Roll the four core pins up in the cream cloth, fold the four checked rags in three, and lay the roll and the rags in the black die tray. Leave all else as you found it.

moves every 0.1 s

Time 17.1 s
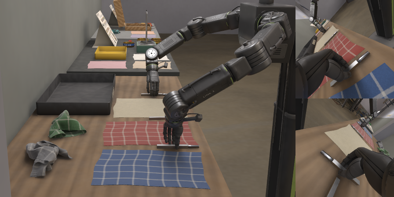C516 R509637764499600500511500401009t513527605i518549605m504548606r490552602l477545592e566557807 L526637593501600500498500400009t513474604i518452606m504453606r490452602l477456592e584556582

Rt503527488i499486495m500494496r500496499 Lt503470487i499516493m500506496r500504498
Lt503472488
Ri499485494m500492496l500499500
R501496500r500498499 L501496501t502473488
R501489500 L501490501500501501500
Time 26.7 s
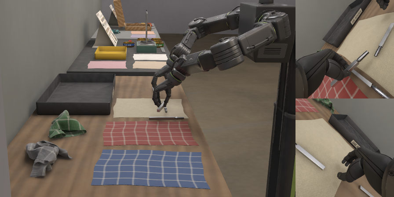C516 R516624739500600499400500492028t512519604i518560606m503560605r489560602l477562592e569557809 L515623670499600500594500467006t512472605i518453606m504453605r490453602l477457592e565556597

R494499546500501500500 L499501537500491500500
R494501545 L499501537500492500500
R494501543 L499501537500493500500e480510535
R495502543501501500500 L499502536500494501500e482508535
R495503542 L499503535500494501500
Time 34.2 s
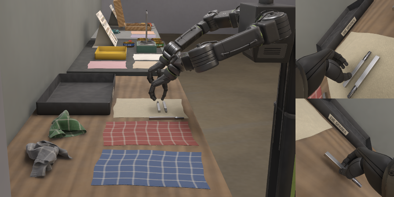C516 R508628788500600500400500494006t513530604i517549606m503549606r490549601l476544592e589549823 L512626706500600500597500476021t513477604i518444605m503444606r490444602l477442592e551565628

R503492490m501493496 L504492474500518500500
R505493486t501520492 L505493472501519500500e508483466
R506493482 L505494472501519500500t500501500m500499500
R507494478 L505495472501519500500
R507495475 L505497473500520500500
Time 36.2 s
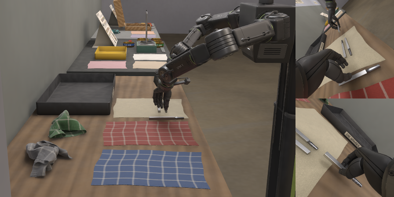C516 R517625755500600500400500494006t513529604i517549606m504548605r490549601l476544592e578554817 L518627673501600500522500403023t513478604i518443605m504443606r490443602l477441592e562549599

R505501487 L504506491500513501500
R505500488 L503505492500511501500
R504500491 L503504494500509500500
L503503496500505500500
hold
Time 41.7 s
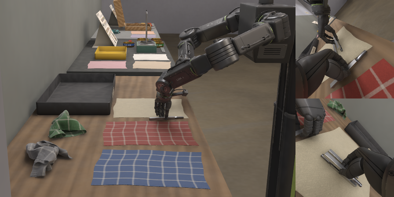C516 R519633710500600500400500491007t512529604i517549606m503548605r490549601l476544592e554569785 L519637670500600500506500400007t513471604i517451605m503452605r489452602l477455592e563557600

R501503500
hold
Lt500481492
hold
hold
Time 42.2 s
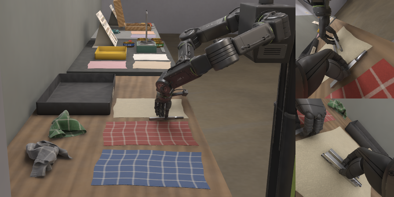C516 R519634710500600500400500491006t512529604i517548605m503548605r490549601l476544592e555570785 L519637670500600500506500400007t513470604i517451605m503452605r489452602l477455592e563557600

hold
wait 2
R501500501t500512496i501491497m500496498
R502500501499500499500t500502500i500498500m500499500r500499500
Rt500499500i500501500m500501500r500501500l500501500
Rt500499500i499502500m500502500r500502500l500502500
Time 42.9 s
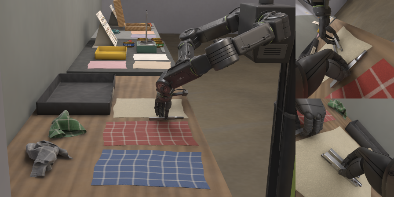C516 R520634710500600500400500491010t513527605i517550606m503550606r490549601l476544592e555570785 L519637670500600500506500400007t513470604i517451605m503452605r489452602l477455592e563557600

Rt500499499i499502499m500502499r500503500l500503500
Rt500498500i499502500m500503500r500503500l500504500
Rt500495500i500506500m500505500r500505500l500506500
Rt500496500i501504500l500508500
Rt500498500r500503501
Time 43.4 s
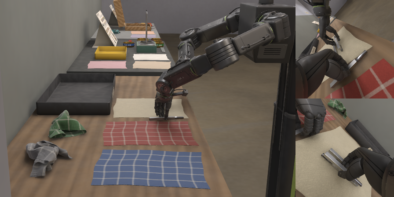C516 R520634710501600500400501491019t512523604i517555606m503555605r490555601l476553592e555570786 L519637670500600500506500400007t513470604i517451605m503452605r489452602l477455592e563557600

Rl501506500
hold
hold
R500494500 L501488501t499481493m501506498
R500489500l500501500 L501478500499499500500
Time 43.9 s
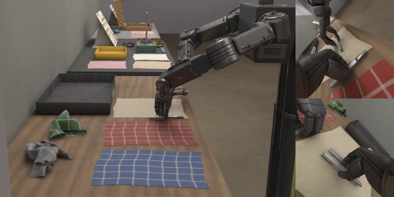C516 R520634710501600500400501491020t512523605i517555605m503555605r490556602l477557592e555570786 L519636670500600500506500400007t513471604i517451605m503452605r489452602l477455592e563556600

R500484501 L501473500499498500500
R501483501t500499500r500501500 L501476500499496500500
R501485502501500501500 L501483501500493500500
R501488502i501501500m500501500l500501500e497491501 L500488502500490500500
R501490505e497489503 L500492503500487500500
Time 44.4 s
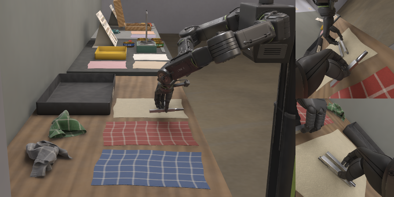C516 R519627711500600500400500491021t512522605i518556605m503556605r490557602l477558592e554567787 L519627671500600500515500401007t512471604i517451605m503451606r489452602l477455592e563550597

R501492509500501500500t500499500i500501500m500501500r500501500l500501500e498487506 L499493504500485500500e497486501
R502493514i500501500 L499494505500484500500e495484503
R502493518t500499500i500501500m500501500r500501500l500501500 L498494507500483500500e492482507
R502493523i500501500 L498495508500482500500
R503493527t500499500i500501500m500502500r500501500l500502500 L498496509500482500500
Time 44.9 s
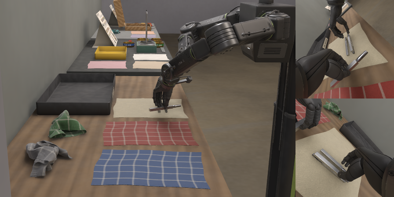C516 R520624717500600500400500491023t512521605i518557605m503557605r490558602l477559592e555562791 L517625673500600499539499408007t512471604i517451605m503451606r489452602l477455592e562543599

R503494531500501500500i500501500 L498496511500481500500
R503494534t500498500i500501500r500502500 L498496512500481500500
R503495535i500501500 L497497513501480500500
R504496536i500501500m501501500l500501500 L497497513501480500500
R504497536i500501500 L497498514501479501500
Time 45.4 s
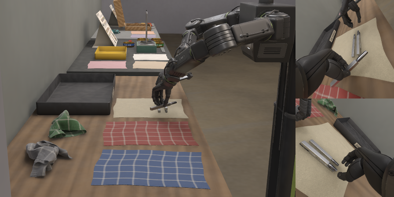C516 R521622732500600500400500492026t512520604i518559606m503559605r490560602l477561592e563559803 L516625678501600500563499422007t512471604i517451605m503451606r489452602l477455592e560545600

R504498535500501500500t500499500i500501500m500501500r500501500l500502500e521489525 L497498514500479501500
R504498532i500501500e520489522 L497499515500480501500e495518511
R505499530t500498500i500501500m500501500e519490519 L497500516500480500500
R505500529500501500500i500501500 L497500519500480500500
R506500528i500501500m500501500r500501500l500501500 L498501520500480501500
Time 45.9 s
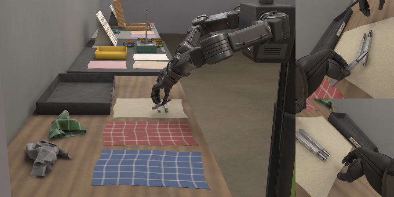C516 R522622745500600500400500493029t512518604i518560606m504560605r490561603l477562592e572554813 L514625685501600499583499444007t512471604i517451605m503451606r489452602l477455592e559553604

R506499527500501500500i500501500m500501500 L498502522500480501500
R507499526t501499500i500501500m500501500r500502500l500501500 L498502524501481501500
R508499525501501500500i500501500m500501500 L498503525501482501500
R508499524i500501500m500501500l500501500 L499504525500482500500
R508500523500501500500t500499500 L499505526500483500500
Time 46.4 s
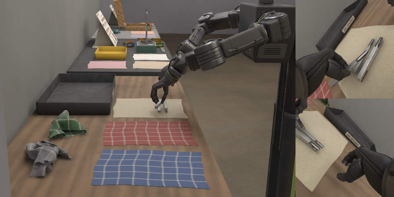C516 R525622756500600500400500495032t513517604i518562606m503562605r490563603l477564592e582552820 L513627695500600500595500468007t512471604i517451605m503451606r489452602l477455592e555561615

R508500522500501500500i500501500m500501500l500501500 L499505526500484500500e490512535
R508500521 L499505525500485501500e491510535
R508499519500501500500t500499500i500501500m500501500r500501500l500501500 L499504524500486501500
R508499518 L499505523500486500500
R508499516500501500500t500499500 L499504521500487500500e494505532
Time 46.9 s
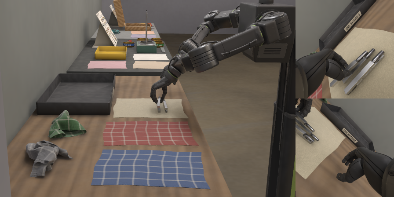C516 R528622764500600500400500496034t513516604i518563606m503563605r490563603l477565592e590549824 L512629705500600500599500488007t512471604i517451605m503451606r489452602l477455592e551566629

R507499515 L499504519500489500500e495503530
R506499512 L499503517500490501500e496502526
R504499508 L500502511
hold
L501499501
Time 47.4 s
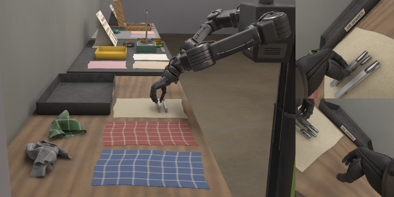C516 R529622769500600500400500496034t513516604i518563606m503563605r490563603l477565592e595548826 L512631711500600500600500500007t512471604i517451605m503451606r489452602l477455592e550567639

hold
hold
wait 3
R502499498 L501499498
hold
hold
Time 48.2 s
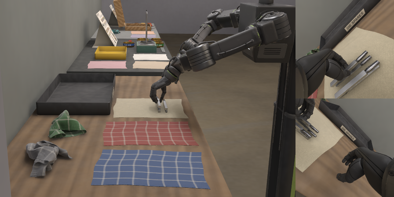C516 R530622769500600500400500496034t513516604i518563606m503563605r490563603l477565592e595548826 L512631711500600500600500500007t512471604i517451605m503451606r489452602l477455592e550567639

hold
Lt501481492i501511496m500507496r500502499
hold
hold
L501500499i499509496
L502502498500501500500
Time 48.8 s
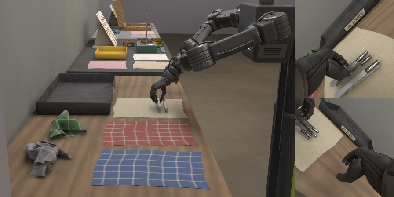C516 R530622769500600500400500496034t513516604i518563606m503563605r490563603l477565592e595548826 L512631711500600500600500500007t512471604i519451605m503452605r489452602l477455592e550567639

L502504498500502500500
L502505498500503500500
L501505498
L501504498501502500500
hold
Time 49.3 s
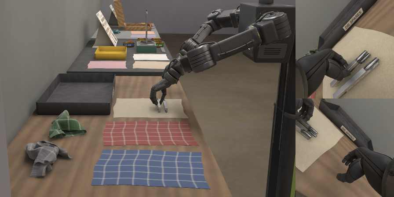C516 R530622769500600500400500496034t513516604i518563606m503563605r490563603l477565592e595548826 L512633711500600500600500497007t513470604i518450605m503451605r489452602l477455592e550568638

L501501499
hold
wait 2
Lt500486495i500508498m501505498
Lt500495498i500503499m500502499r500501500
L501499499499500500500t500501500i500499500m500499500r500499500
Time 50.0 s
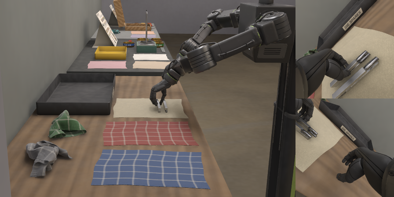C516 R530622769500600500400500496034t513516604i518563606m503563605r490563603l477565592e595548826 L512633711500600500600500497007t513471604i518450605m503451605r489452602l477455592e550568638

Lt500501500m500499500r500498500l500498500
Lt500501500i500498500m500498500r500497500l500497500
Lt500502500i500498500m500497500r500497500l500496500
Lt500503500i500497500r500497500l500497500
Li500498500l500498500
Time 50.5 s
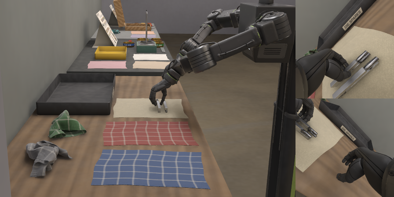C516 R530622769500600500400500496034t513516604i518563606m503563605r490563603l477565592e595548826 L512633711500600499600500497014t513474604i518447605m503448605r489448602l477451592e550568638

Lm500498500r500498500l500496500
Lr500498500l500494500
Ll500493500
Ll500496500
L501498499
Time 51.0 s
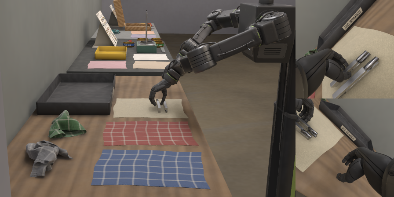C516 R530622769500600500400500496034t513516604i518563606m503563605r490563603l477565592e595548826 L512633711500600499600500497017t513475604i518446605m503446605r489446602l477444592e550568638

L501496499m501500500
L501493499501501500500i500499500m501499500r500499501
L502492499
L502491500t500502500i500498500m500498500r500498500l500498500
L502492500
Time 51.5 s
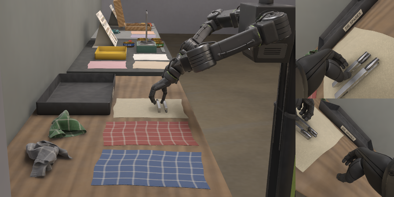C516 R530622769500600500400500496034t513516604i518563606m503563605r490563603l477565592e595548826 L512631711500600500600500496018t513476604i518445605m504445605r489445602l477443592e550567637

L503493500t500506500i500494500m500494500r500494500l500494500
L505494500500499500500t500510500i500490500m500490500r500490500l500490500
L508496501500498500500t500505500i500495500m500495500r500495500l500495500e499497501
L509497501t500508500i500493500m500493500r500493500l501493499e498495503
L509500501500498500500t500503500i500498500m500498500r501497500l501497499e498495504
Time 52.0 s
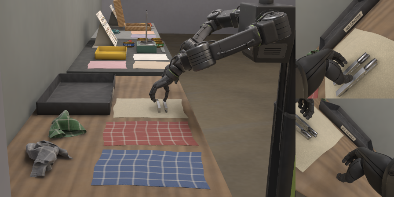C516 R530622769500600500400500496034t513516604i518563606m503563605r490563603l477565592e595547826 L514629711500600500600500497035t513484604i518437605m504436605r489436602l477435592e550566637

L508502500t500508500i500492500m500492500r501492500l500492500e499498503
L507504500500498500500t500503500i500497500m500497500r500497500l500497500
L505506500t500508500i500493500m500493500r500493500l500496500
L504505500t500506500i500494500m500494500r500494500l500495499
Lm500495500r500495500l500495499
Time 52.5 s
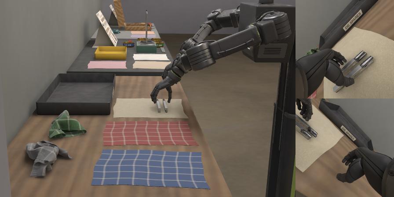C516 R530622769500600500400500496034t513516604i518563606m503563605r490563603l477565592e595547826 L516631712500600500600500499053t512493604i518428605m503428605r490427602l477426592e550566638

hold
hold
hold
L500502499500499500500
L500505498
L500508498
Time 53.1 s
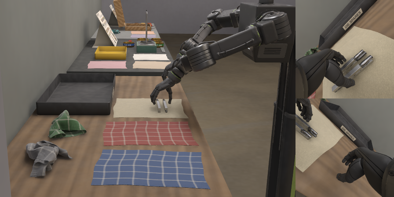C516 R530622769500600500400500496034t513516604i518563606m503563605r490563603l477565592e595547826 L516632712500600500600500500058t512496604i518425605m503425605r490425602l477423591e550567639

L501510498500499500500
L501510498500498500500
L501509498
L501506498
hold
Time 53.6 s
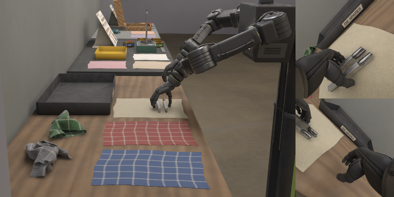C516 R530622769500600500400500496034t513516604i518563606m503563605r490563603l477565592e595547826 L516636711500600500600500502058t512496604i518425605m503425605r490425602l477423591e551569639

hold
hold
Lt500498500i500503500m500502500r500502500l500502501
Lt500494500m500501500
Lt500497500m500502500l500504501
Lt500497500r500504500l500504500
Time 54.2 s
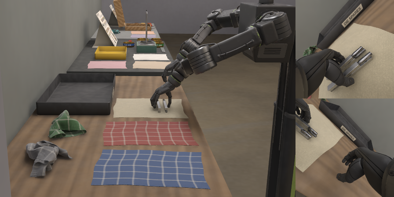C516 R530622769500600500400500496034t513516604i518563606m503563605r490563603l477565592e595547826 L516636711500600500600500502052t512492604i518428605m503427605r490427602l477427592e551569639

Lt501492500i499505500m500503500r500503500
Lt500499500i500501500m500501500
Lt500493500i500504500m500502500r500503500l500502500
Lt500488498i500507499m500505499r500506500l500505500
Lt501482497i500510499m500506499r500502500l500502500
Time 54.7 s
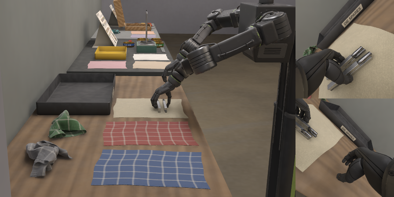C516 R530622769500600500400500496034t513516604i518563606m503563605r490563603l477565592e595547826 L516636711500600500600500502037t513483604i518434605m504431605r490433602l477432592e551569639

Lt500503500i499500500m500503500
Lt500506501i500498500m500501500r500501500l500501500
Lt499509502i500498501m500502501
Lt500501500i500503500r500503500l500503500
Lt500498500i500501500m499500500r500504500l500503500
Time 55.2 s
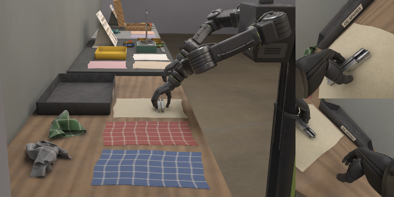C516 R530622769500600500400500496034t513516604i518563606m503563605r490563603l477565592e595547826 L516636711500600500600500502037t513485604i518436605m504435606r490435602l477434592e551569639

Lt501491498i500504499m500501499r500503500
Lt500498500i500501500m500501500
Lt500494499i500504500m500503500l500503500
Lt500491498i500506499m500505499r500502500l500505500
Lt501485497i500509499m500506499r500503499l500505500
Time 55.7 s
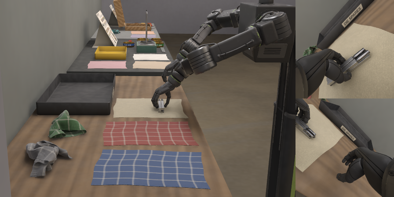C516 R530622769500600500400500496034t513516604i518563606m503563605r490563603l477565592e595547826 L516636711500600500600500502026t513477603i518439605m503438605r490437602l477438592e551569639

Lt501488497
Lt501493498i500506499m500504499l500504500
Lt501491497i500507498m500504499r500501500
Lt500494499i500506499m500503500l501501500
Lt500491498i500507499m500503500l501501500
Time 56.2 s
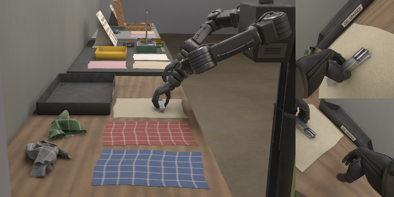C516 R530622769500600500400500496034t513516604i518563606m503563605r490563603l477565592e595547826 L516636711500600500600500502020t513474603i518442605m503441605r490440602l477442592e551569639

Lt501489497r500501500
Lt501486496i499509498m500505499l500501500
Li499510498r500501500
Lm500506499r500501500
Lr500501500l500501500
Lr500501500
Lt501486495r500502500
Ll500501500
hold
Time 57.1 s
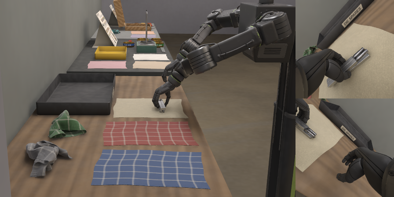C516 R530622769500600500400500496034t513516604i518563606m503563605r490563603l477565592e595547826 L516636711500600500600500502019t513474603i517443605m503442605r490442602l477444592e551569639

hold
Lm501504498l500501500
hold
Ll500501500
Ll500501500
hold
Lt500486495
Ll500501500
hold
Ll501501500
hold
Ll501501500
